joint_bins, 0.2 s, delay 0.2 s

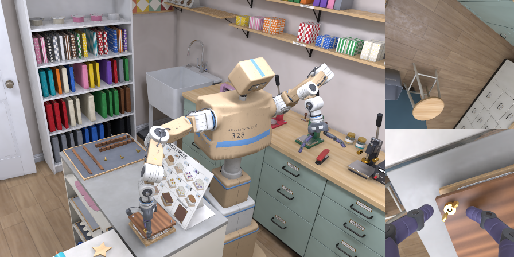R joints 114 71 -136 56 -74 20 -94, 306 -666 942, 0 0 -100, -98 20 0, 41, tips 0 -29 146, 0 28 146. L joints 147 22 -116 113 -71 22 37, 419 205 1193, 42 7 -91, 68 63 36, 126, tips 0 101 127, 0 -100 130. Torso joints 548. Base. Camera 1305 -1050 2031, -76 44 -48, 48 88 5

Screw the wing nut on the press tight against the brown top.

128 128 128 129 129 128 128 62 128 129 128 128 127 128 128 128 128 128 128 128 128 255 128 128 128 128 128 128 128 128 128 128
